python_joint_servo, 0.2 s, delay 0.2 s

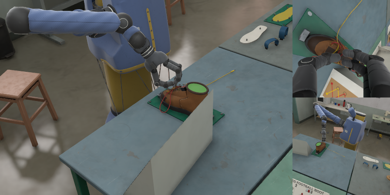R joints 135 52 -120 129 -47 3 119, 703 -138 917, 45 41 -79, 48 64 60, 3, tips 0 -14 159, 15 12 160, -15 12 160. Torso joints 405. Base. Camera 1942 -880 1911, -73 35 -59, 49 87 -9
arm.servo_j([2.364, 0.905, -2.099, 2.260, -0.820, 0.055, 2.085])
arm.gripper.move(0.003)
arm.move_thumb(0.000, -0.014, 0.159)
arm.move_index(0.015, 0.012, 0.160)
arm.move_middle(-0.015, 0.012, 0.160)
torso.move(0.405)
base.move(0.000, 0.000, 0.000)

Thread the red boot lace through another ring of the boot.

arm.servo_j([2.340, 0.888, -2.100, 2.254, -0.806, 0.033, 2.086])
arm.gripper.move(0.004)
arm.move_thumb(0.000, -0.014, 0.158)
arm.move_index(0.015, 0.013, 0.160)
